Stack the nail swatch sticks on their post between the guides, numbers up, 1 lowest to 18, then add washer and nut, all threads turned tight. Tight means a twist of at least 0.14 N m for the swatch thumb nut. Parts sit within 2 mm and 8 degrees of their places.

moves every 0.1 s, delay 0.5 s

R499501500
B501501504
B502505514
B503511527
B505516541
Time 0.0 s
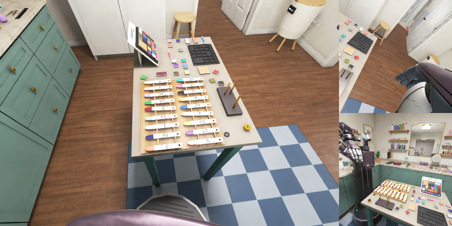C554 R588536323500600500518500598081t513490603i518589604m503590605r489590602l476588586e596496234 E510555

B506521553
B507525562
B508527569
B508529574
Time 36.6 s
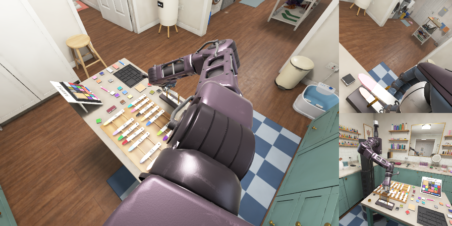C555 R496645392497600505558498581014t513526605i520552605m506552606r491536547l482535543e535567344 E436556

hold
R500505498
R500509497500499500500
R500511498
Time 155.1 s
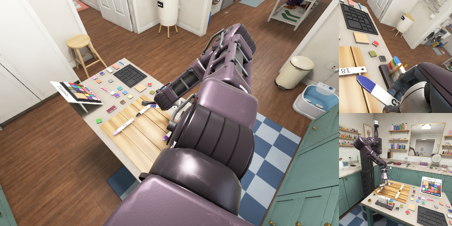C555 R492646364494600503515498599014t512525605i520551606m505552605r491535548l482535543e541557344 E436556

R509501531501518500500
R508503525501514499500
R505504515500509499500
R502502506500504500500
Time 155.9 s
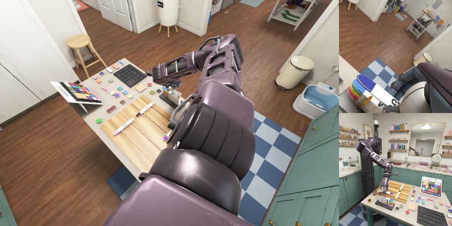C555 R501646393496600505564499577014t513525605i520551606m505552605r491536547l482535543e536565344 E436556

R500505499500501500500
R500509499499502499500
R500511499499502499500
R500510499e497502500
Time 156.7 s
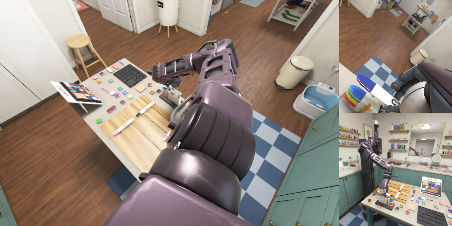C555 R502648394497600504568499574014t513525605i520551606m505552605r491536547l482535543e534568344 E436556

hold
hold
R500506498
R500511498
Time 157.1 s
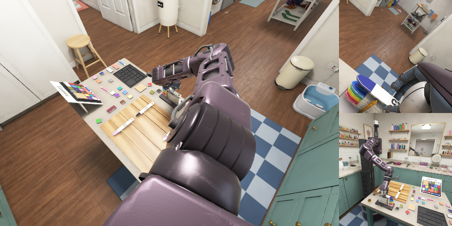C555 R502652394497600504568499573014t513525605i520551606m505552605r491536547l482535543e533570344 E436556

R500510498
Rt500510497m500496498
hold
hold
Rt500505499i500497499m500498499
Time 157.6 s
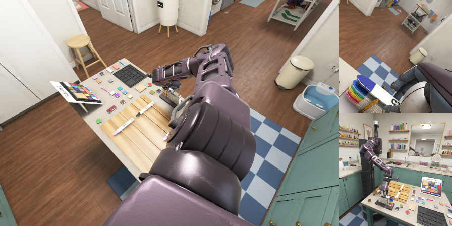C555 R502653394497600504568499573014t513525605i520551606m505552605r491536547l482535543e532571344 E436556

R500499499t501500500i500499500m500500501
Rt500498500i500502500m500502500
R500497499t500496500i500504500m500504500
R500487499t500494500i500507500m500506500r500500501l500500501
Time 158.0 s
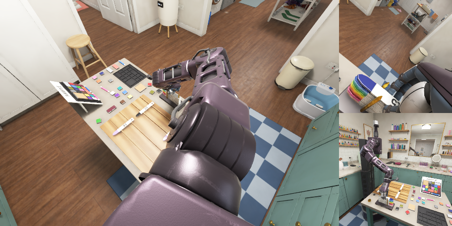C555 R502655394497600504568499573014t513525604i520551606m505552605r491536547l482535543e531573343 E436556

R498477498501499500500t500496500m500505500r500497503l500499504
R490477492501493500500t500499500i500503500r500498505
R481485485500486500500r500499503
R476494481500482500500r500500502l501498503
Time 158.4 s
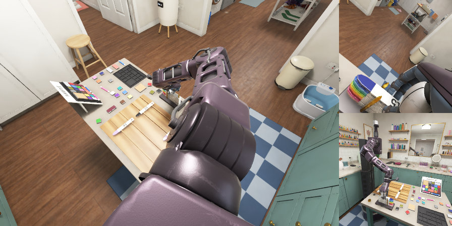C555 R502655394497600504568499573016t513524605i520552606m505553606r491536547l482535543e531572343 E436556

R475499480500481500500r500500502l501499503
R475502479500481500500
R474502479500481500500r500500502
R474502480500481501500r500500502l500500501
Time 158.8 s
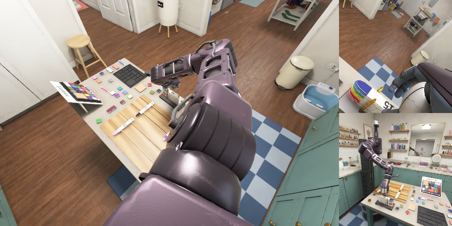C555 R499647392497600505563498577027t513519605i520559606m505559605r492534551l482534546e534567344 E436556

R474501480500481501500
R474503480500481500500r500500502
R474504480500481500500
R474506480500481500500
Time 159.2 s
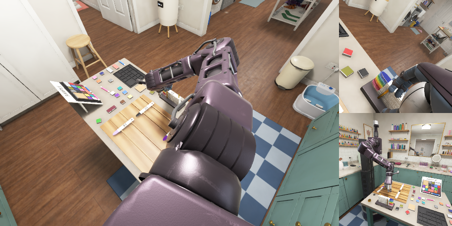C555 R488646384496600504540498591026t513520605i520559606m505559605r492534553l482533549e535566344 E436556

R475508479500481500500
R474510480500481501500
R474511480500481501500
R474512480500481500500
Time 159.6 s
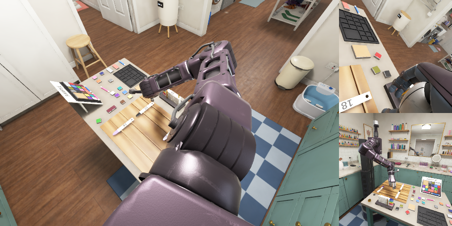C555 R477647377495600503514498599026t513520605i520559606m505559605r492534555l482532550e534568344 E436556

R474514479500481500500
R474516480500481500500
R475516480501481501500e488510498
R475516480501481501500
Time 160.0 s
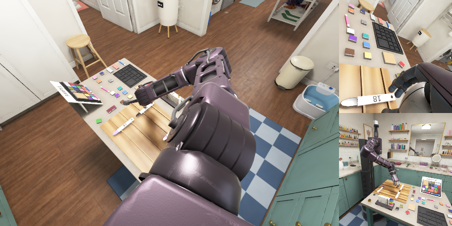C555 R467650369494600501487498599026t513520605i520559606m505559605r492534556l482532550e531573344 E436556

R475517480500481500500
R474518480500481500500
R475517480500481500500
R479513483500484501500
